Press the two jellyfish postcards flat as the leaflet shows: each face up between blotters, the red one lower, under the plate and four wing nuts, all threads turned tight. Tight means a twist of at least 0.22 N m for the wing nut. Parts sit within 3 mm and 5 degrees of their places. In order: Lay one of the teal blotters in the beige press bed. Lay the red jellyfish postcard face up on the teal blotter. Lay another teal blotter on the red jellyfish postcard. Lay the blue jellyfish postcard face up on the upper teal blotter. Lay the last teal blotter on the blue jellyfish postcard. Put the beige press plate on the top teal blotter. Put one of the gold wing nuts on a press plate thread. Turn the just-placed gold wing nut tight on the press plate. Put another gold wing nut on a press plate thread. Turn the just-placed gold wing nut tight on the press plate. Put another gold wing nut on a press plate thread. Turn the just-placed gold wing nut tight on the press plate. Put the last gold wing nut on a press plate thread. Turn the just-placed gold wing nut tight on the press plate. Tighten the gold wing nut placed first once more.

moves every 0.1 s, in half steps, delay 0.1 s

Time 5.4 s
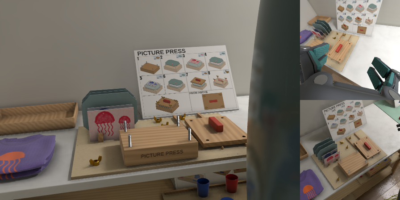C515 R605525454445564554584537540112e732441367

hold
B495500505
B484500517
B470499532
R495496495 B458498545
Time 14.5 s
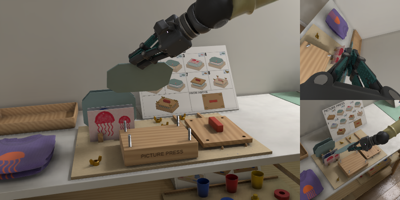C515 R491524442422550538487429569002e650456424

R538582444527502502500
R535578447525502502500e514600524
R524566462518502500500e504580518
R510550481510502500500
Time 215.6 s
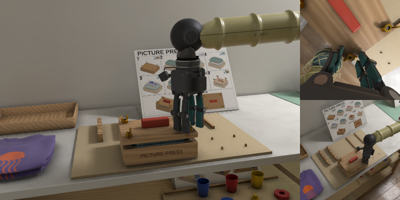C515 R522565436500600500567500575045e642503436

R500500500500400500500
R500500498500402500500
R500500498498400500500
R500500500498402500466
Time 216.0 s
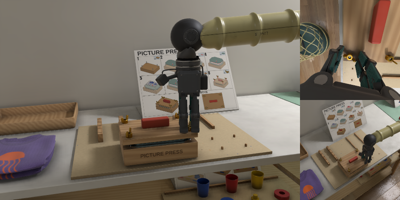C515 R522565436500600500497500600045e642502436

R500500500500424500500
R500498500500460500500
hold
R500500500500506500500
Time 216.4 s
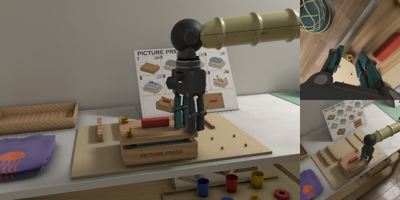C515 R522565436500600500445500583045e642501436

R500500498500536500500
R498500500500572500500
R498500500500594500500
R498500500502600500500
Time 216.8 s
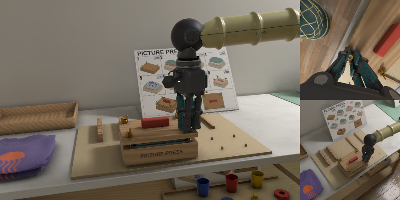C515 R522565436500600499470501595013e642500436

R498500500502602500497
R498500500500602500500
R498500500500600500500
R498500500502602498500
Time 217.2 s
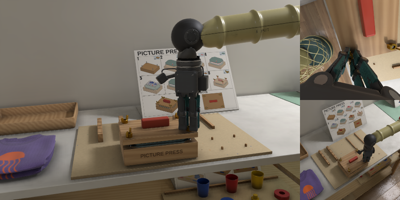C515 R522565436500600500544501590013e642497436

R498500500502602498500e503600505
R498500500500600500500
R501500504500610500500
R498500500502606500500
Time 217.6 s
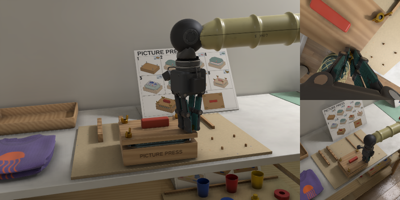C515 R522565436500600499593500536013e643507436

R498500500502600500500
R498500500502598500500
R500500500500566500500
R498498500500526500500
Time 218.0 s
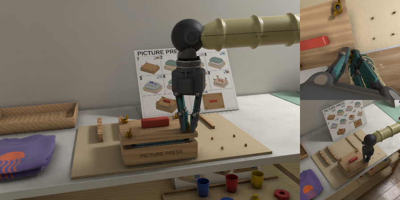C515 R522565436500600500591500459013e643506436

hold
hold
R498498500500496500532
R498498500500486500500
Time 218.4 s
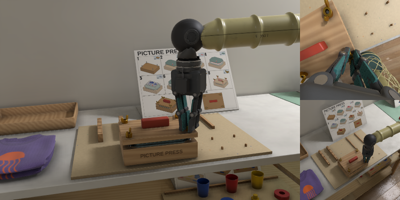C515 R522565436500600499586500449013e643505436

R500500500500452500500
R500500500500418500500
R500500500500404500500
R500500500500404502500
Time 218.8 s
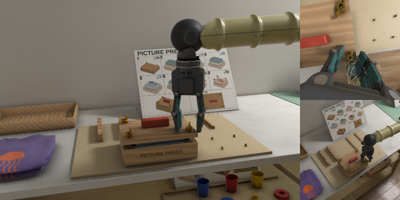C515 R522565436500600499598500483045e643505436

R500500500500400502500
R500498500500402500500
R500498498500402500500
R500500498500402500500
